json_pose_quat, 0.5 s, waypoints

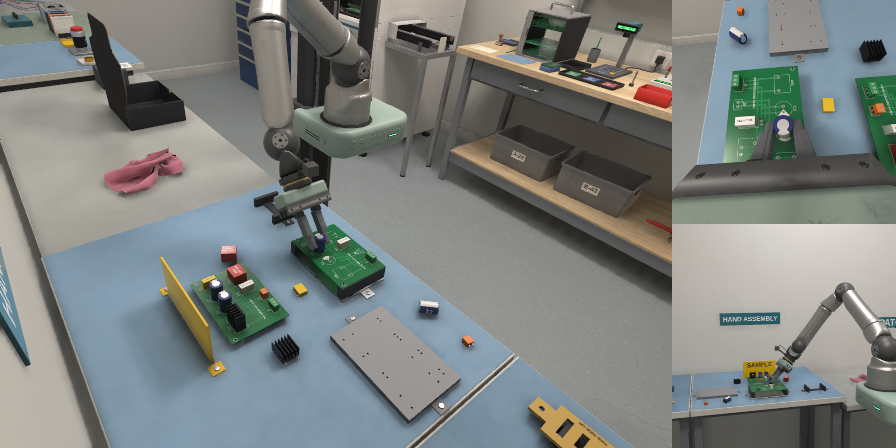R 435 -402 915, 64 0 -76, 0 -100 0, 23. Base. Camera 989 -850 1485, -60 54 -59, 62 78 7
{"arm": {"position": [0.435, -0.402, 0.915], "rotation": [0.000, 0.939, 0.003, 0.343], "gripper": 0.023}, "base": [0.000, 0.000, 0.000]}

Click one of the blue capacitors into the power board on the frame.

{"arm": {"position": [0.434, -0.403, 0.913], "rotation": [-0.002, 0.940, 0.002, 0.342], "gripper": 0.000}, "base": [-0.001, 0.000, 0.000]}
